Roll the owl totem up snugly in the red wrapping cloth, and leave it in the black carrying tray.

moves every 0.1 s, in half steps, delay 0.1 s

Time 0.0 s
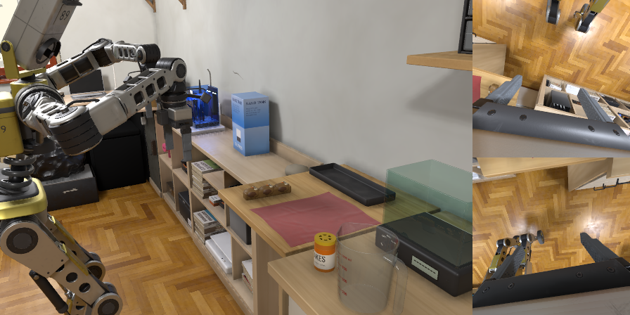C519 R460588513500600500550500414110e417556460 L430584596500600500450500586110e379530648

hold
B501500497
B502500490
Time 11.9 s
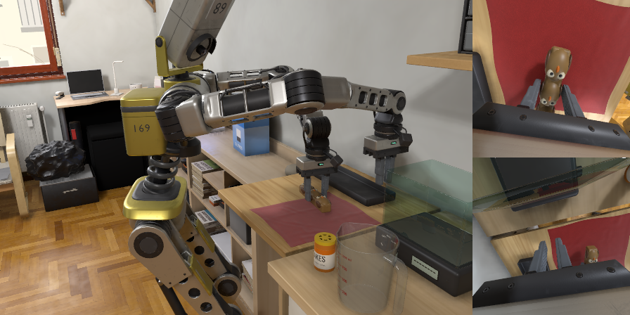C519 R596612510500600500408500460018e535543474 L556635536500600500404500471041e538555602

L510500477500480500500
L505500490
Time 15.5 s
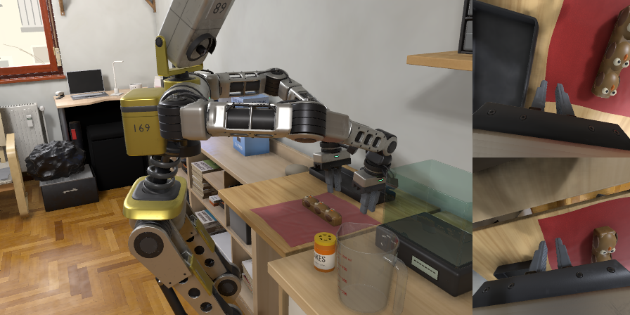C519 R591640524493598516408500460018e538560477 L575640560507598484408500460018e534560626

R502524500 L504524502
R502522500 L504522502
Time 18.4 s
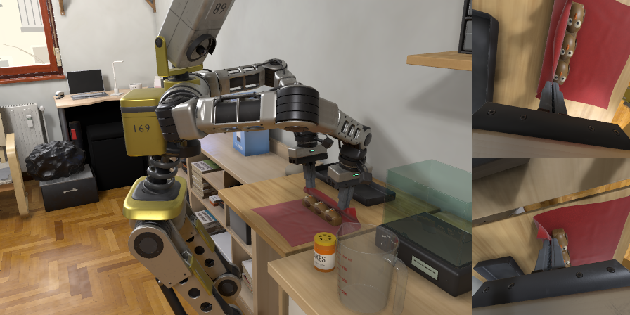C519 R569631514493598516408501460004e530548458 L553631550507598484408500460002e534552626

R453516479 L453520481
R463520483500500500506 L461520483500500500510
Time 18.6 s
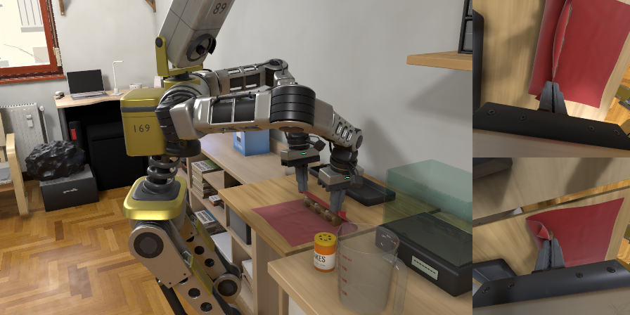C519 R563633512493598516408500460004e527547453 L547633548507598484408500460002e534552624

R479514490 L477512490500500500508
R492504497
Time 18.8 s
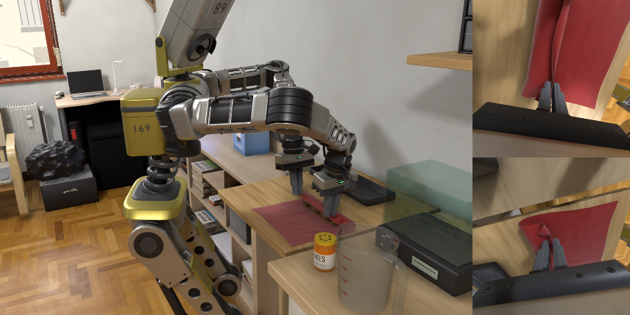C519 R560635510493598516408501460010e525547450 L543635546507598484408500460012e535553622

L500502500
R498500500 L500502500
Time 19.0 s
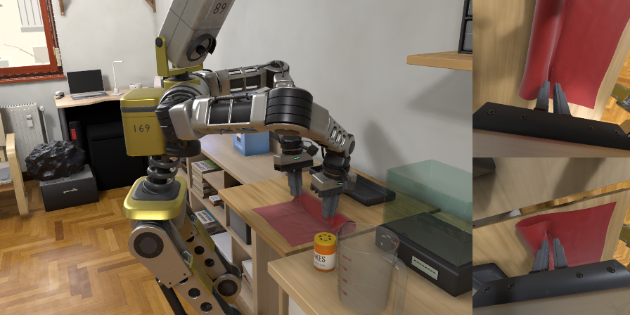C519 R560635510494598516408501460010e525547450 L543635546507598484408500460009e535553621

R494508498 L496506498
R488514495 L494514498
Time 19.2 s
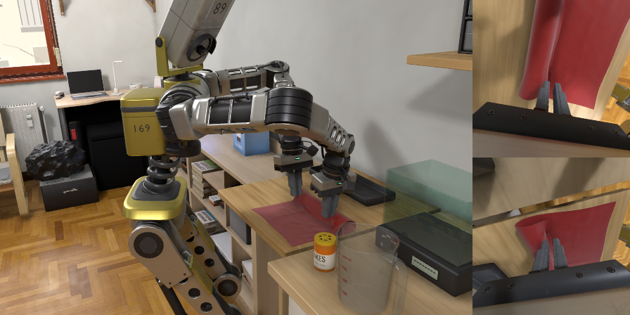C519 R559635510493598516408501460010e525547449 L542635546507598484408500460009e535553621

R488520495 L494520498
R494524496 L494524498
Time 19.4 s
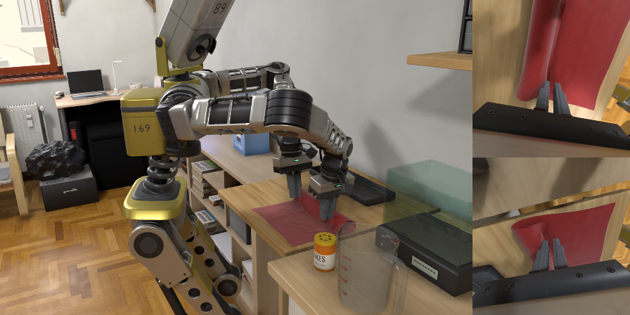C519 R558637509493598516408501460010e525548449 L542637546507598484408500460009e535554621

R496526498 L498526498
R494524498e500524496 L496524498
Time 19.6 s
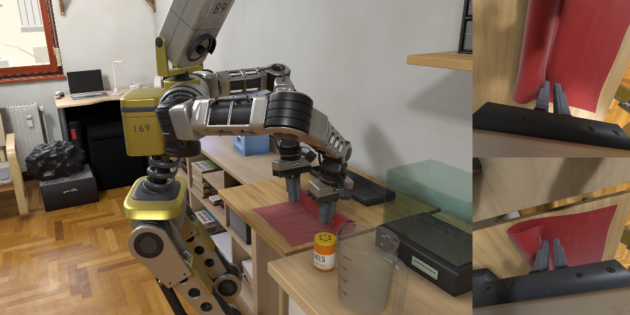C519 R557640509493598516408500460010e525549449 L541640545507598484408500460009e536556620

R475512490e484520475 L475510490
R447500478500500500504 L449498478500500500505
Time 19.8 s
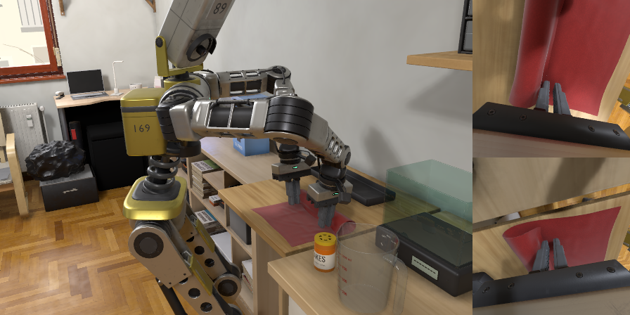C519 R556642508493598516408500460010e525552448 L540642545507598484408500460009e536557620

R428494469e455506451 L432494469
R420498466500500500508e444512442 L424498469500500500509
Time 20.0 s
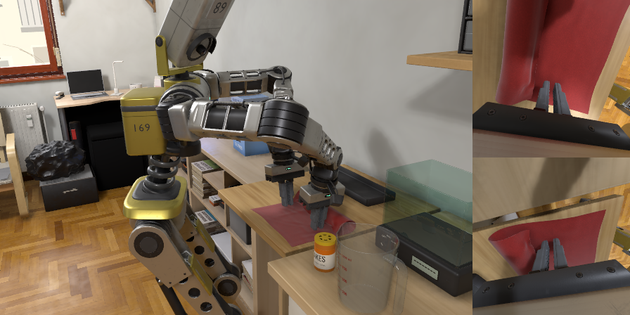C519 R549642505493598516409500460014e522552444 L534642542507598484408500460015e536557617

R422500467e440518444 L424500469
R430500471e443524454 L430500471
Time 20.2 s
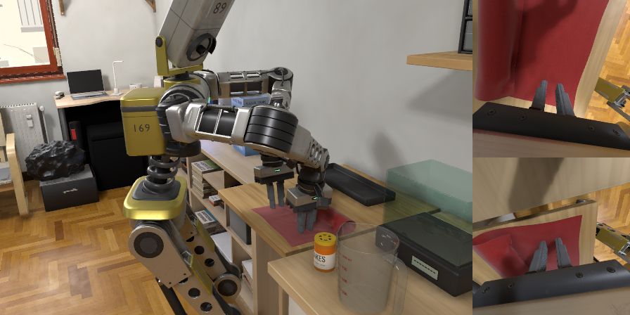C519 R540641501494598516408501460018e515554437 L525641538507598484408500460018e537558613

R453500481 L455500481
R479500490 L480500493
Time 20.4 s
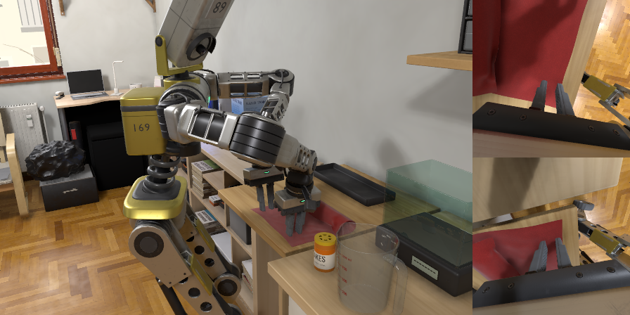C519 R533642498494598516408501460018e509556432 L518642535507598484408500460018e538559607

L494500498
hold
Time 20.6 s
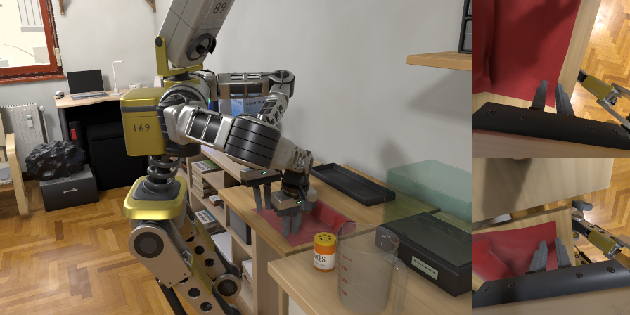C519 R532641498494598516408501460018e506557430 L517641535507598484408500460018e538559606

hold
hold
R504508502 L504506502
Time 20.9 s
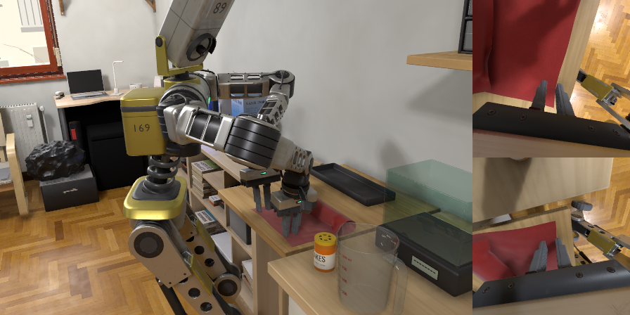C519 R532641498493598516409500460018e506557430 L517641535507598484408500460018e538560605

R506514502 L506512502
R504512502 L504514502
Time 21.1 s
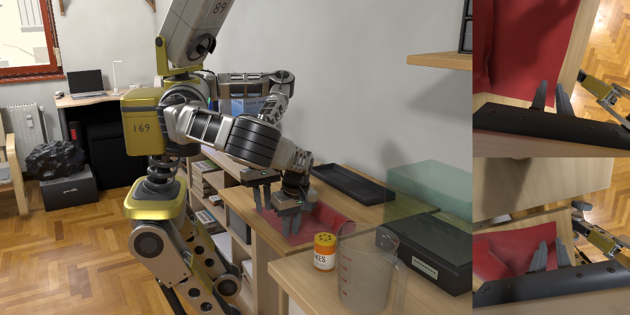C519 R532642498493598516409500460018e507557431 L517642535507598484408500460018e538560606

R500510500 L502512500
R500510500 L500510500
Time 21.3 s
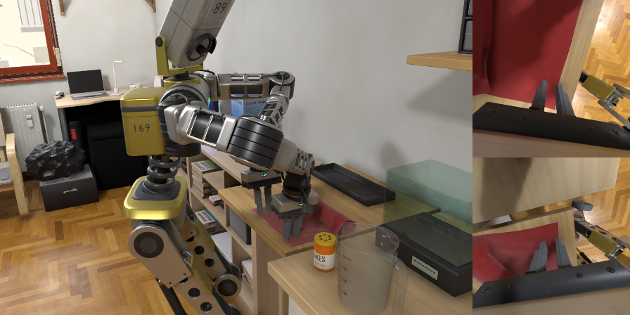C519 R533644498493598516408500460018e508558431 L517643535507598484408500460018e538561606

R500508500500500500496 L500508500500500500495
R502508500
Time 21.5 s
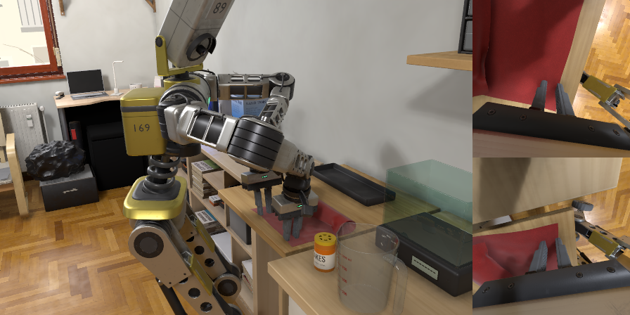C519 R533644498493598516409500460018e508558431 L517644535507598484408500460018e538561606

R502508500500500500495 L504506502500500500496
R504506500
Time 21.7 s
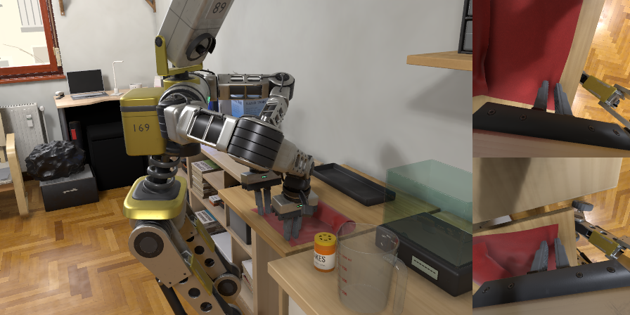C519 R533644498493598516409500460014e508558431 L517644535507598484408500460014e538562606

R504506500500500502497 L504506502502500500497
L506506502
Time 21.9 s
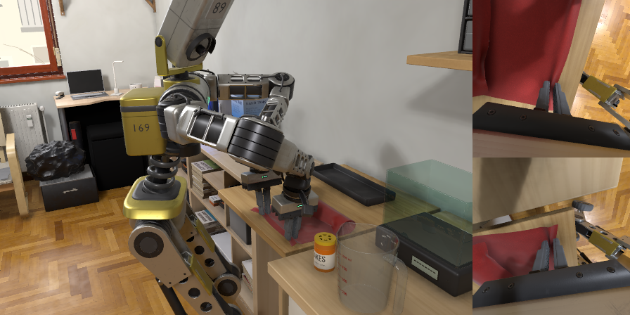C519 R533644498493599516409500460010e508558431 L517644535507598483408500460009e538562606

R502508500500500500495 L506506502500500500495
R504508500 Le500496500
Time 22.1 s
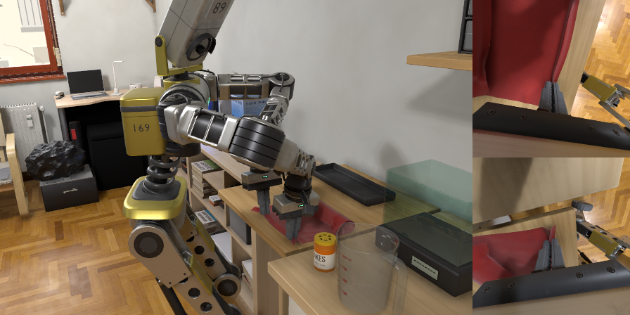C519 R533644498493598516409500460004e509558432 L518644535507598484408500460003e538562606

L504506504
hold
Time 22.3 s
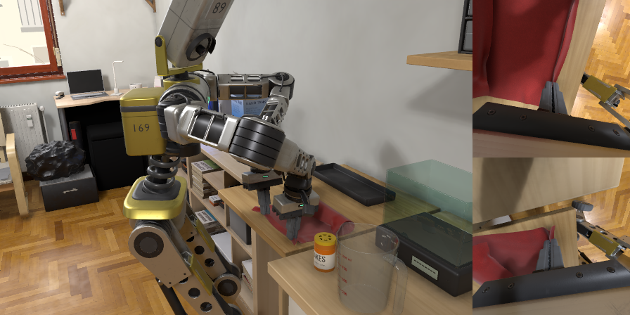C519 R533644498493599516409500460002e509558432 L518644535507598483408499460002e538561606

R502508500
hold
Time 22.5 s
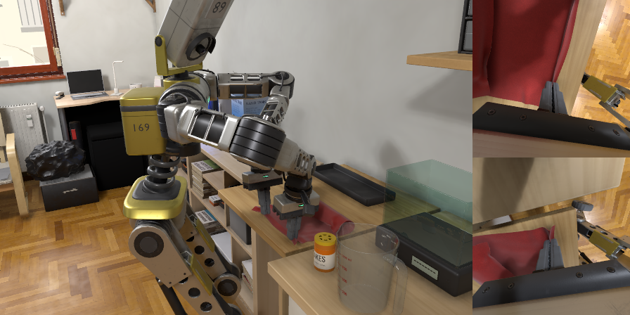C519 R533644499493599516409500460002e509558432 L518644535507598483408499460002e538561606

hold
R516468505 L514474507
R529430512 L527442512
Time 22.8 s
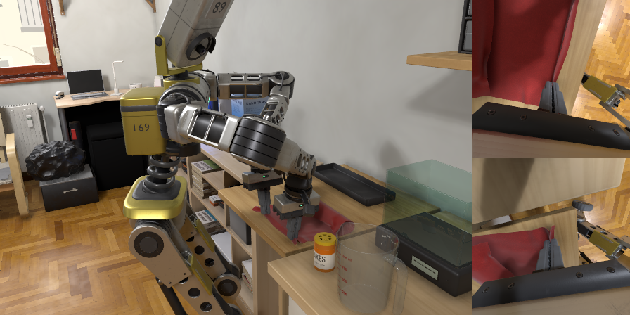C519 R533644499493599516409500460002e509558432 L518644535507598483408499460002e538561606

R539414517 L531426514
R545416519 L535426516
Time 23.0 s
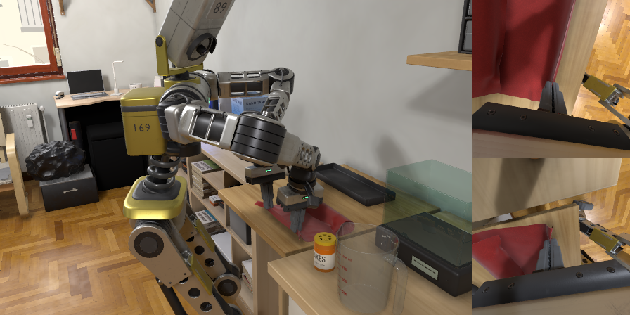C519 R537637500493598516409500460002e509555432 L521638537507598484408500460002e537556609

R554426524 L547428519
R564436527e534470532 L558432524
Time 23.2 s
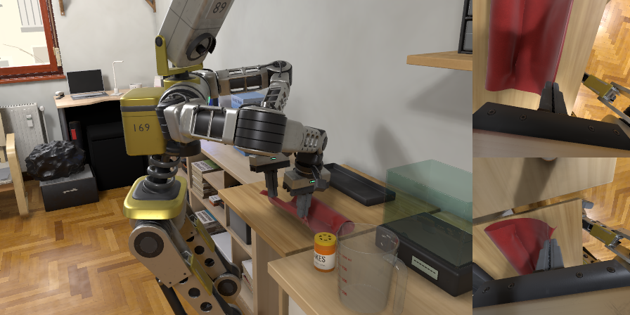C519 R542627502493598516409500460002e511552434 L525630538507598483408500460002e537551614

R574450531e543472545 L570444531
R582466534e547480551 L580460534
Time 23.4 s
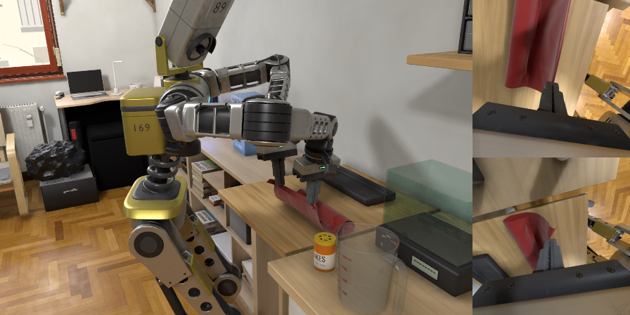C519 R549620505493598516409500460002e515548438 L531622541507598484408500460002e535547619

R586486536 L586480536
R588504536 L586498536
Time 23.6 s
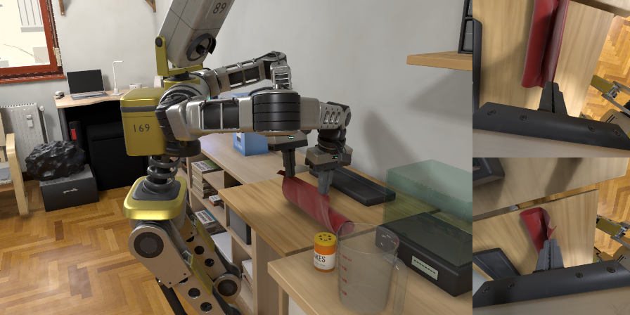C519 R558616509492598516409499459002e520546444 L540617545506598484408499460002e533545624

R584526536 L584520536
R576546531 L578540533
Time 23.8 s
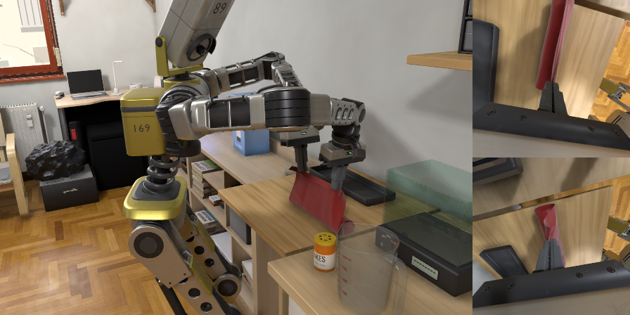C519 R567616513492598516409499459002e526547451 L550617549506598483408499460002e533546627

R558564524 L562558526e504530500
R543572517 L547570521
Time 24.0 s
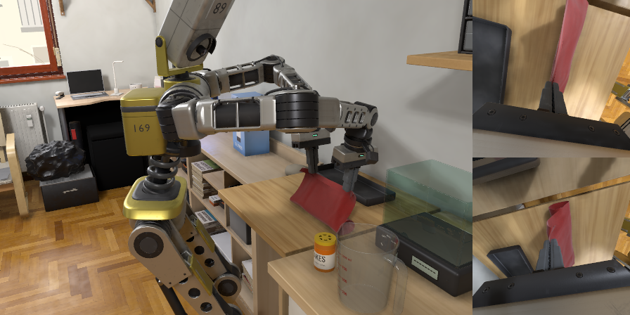C519 R576621517492598516409499459002e531550458 L558621553506598484408499460002e533550628

R527572510 L527572512
R514570505 L512568505
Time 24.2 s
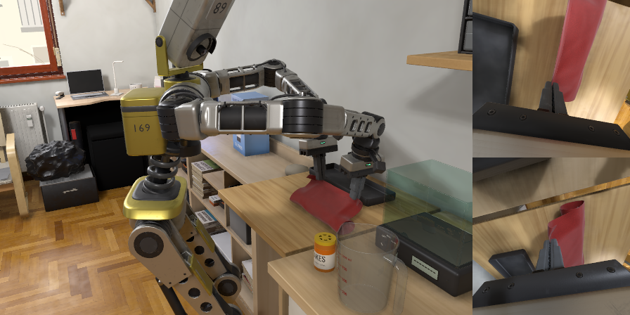C519 R581628519492598516409499460002e534555463 L564629555506598484408499460002e533554628

R504560500 L504558500
R502550500500500498510 L502548500500500498510
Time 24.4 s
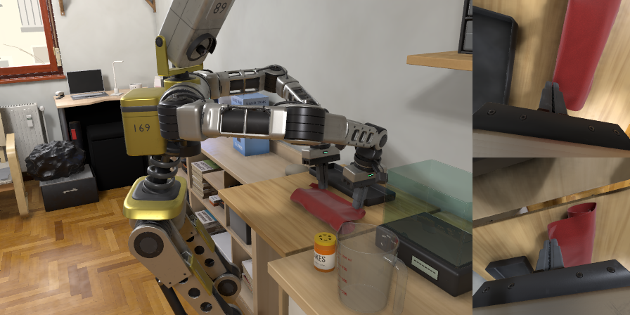C519 R582636520492598516409499460002e535560466 L565636556506598484408499460002e534558627

R500528500500500498508 L500526500500500498508
L500508500
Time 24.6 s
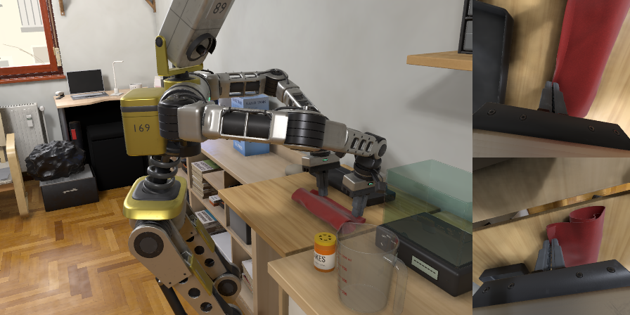C519 R583642520493598516409500459012e535563467 L565642556507598484408500460004e534561626

R500500498 L498500500
hold
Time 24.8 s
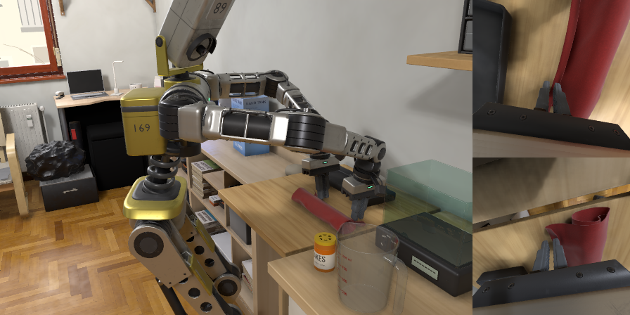C519 R582643520493598516409500459009e535563467 L565643556507598484408500460009e534562626

R504506502 L506504502
R510508505 L512508505
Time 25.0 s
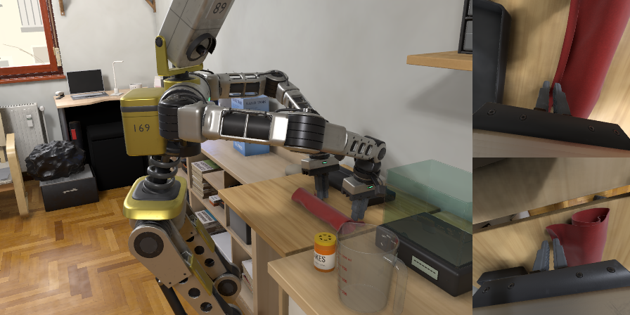C519 R583643520493599516409500459009e535563467 L565643556507598484408500460009e534562626

R519506509 L520508507
R524496508 L525498510
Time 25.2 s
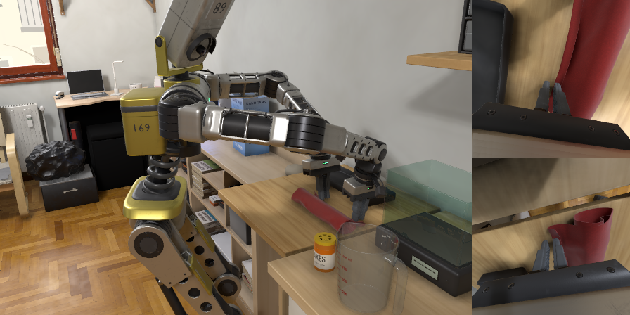C519 R584644520493598516409500460009e535564468 L567644557507598484408500460009e534562626

R513464487 L520468505
R499432464 L510438495502500500507
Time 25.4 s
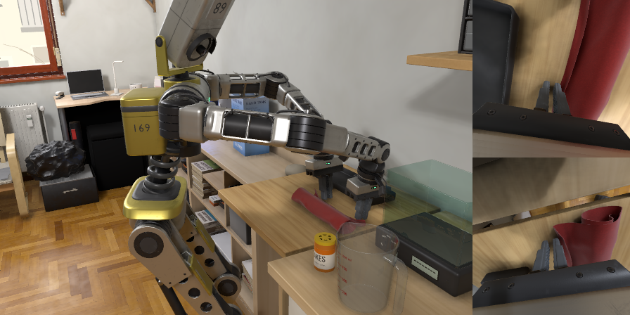C519 R586643521493598516409500460009e536565471 L569644558507598484408500460009e534563626

R483420451e480444446 L499430480e504478496
R472426448498500500500e474446442 L494442470504500502517e506466476
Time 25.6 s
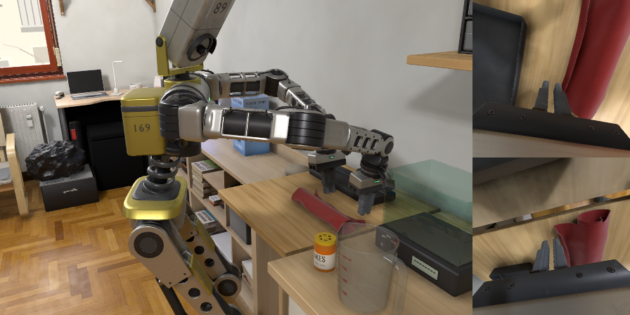C519 R586636518493599516409500460009e535561467 L571637557507598484408500460016e534559626

R452444447492500499500 L483466455508498505500e511466451
R434460447490500497500 L474486440512498505516e515482429
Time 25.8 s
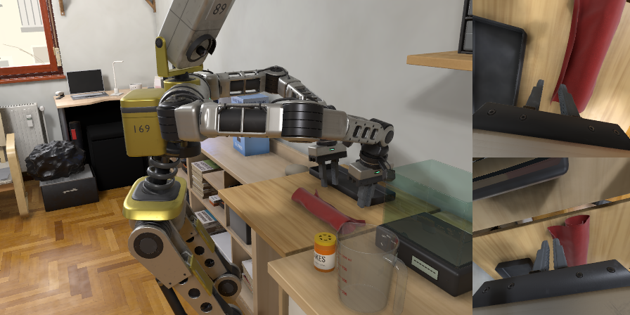C519 R583628512494599515409500460009e532555460 L570630554506599485408500460033e535556624

R424470445490500497500 L467500434514500505500
R424470445490500497500 L468500436512500505517
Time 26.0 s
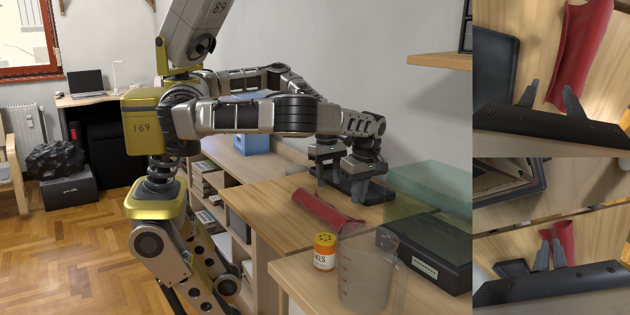C519 R576623506495599512409500460009e527550452 L567629547504599490409500460049e536554616

R424470447490500497500 L470500440512500505500
R424470447490500497500 L472500446510500505500
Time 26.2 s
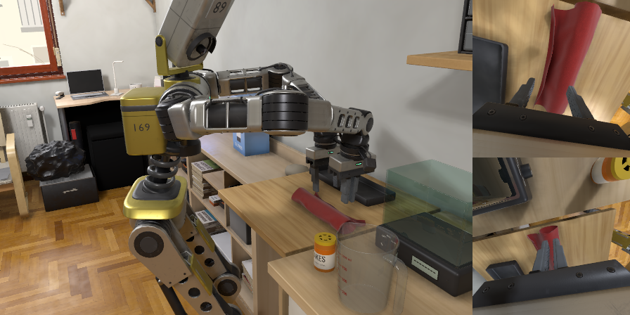C519 R568620500497600508409500460009e521547445 L564629540502600495408500460066e537554608

R427472449490500497500 L481502463506500502500
R435476453492500497500 L493500483
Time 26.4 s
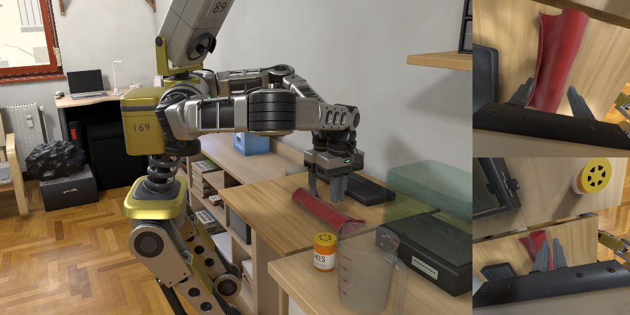C519 R559616494499600505409501460009e514545438 L561629534500600499408500460066e537554600

R458484471494500500500 L498500496
R481492487
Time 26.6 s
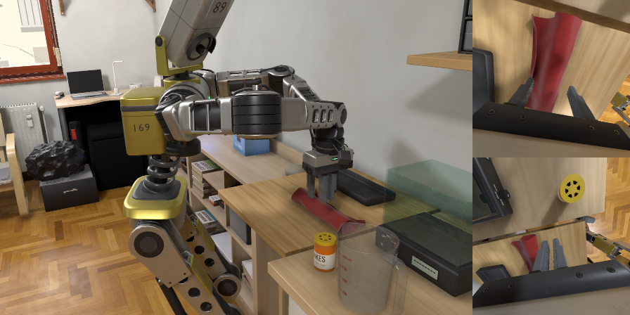C519 R552613488500600502409501460009e507545432 L560629532500600500409500460066e537554598

R494498496
hold
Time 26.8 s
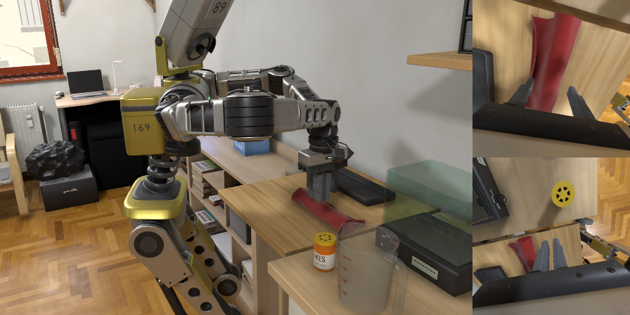C519 R550612487500600500409500460009e505545431 L559629532500600500409500460066e537554598

hold
L498528500502500500494
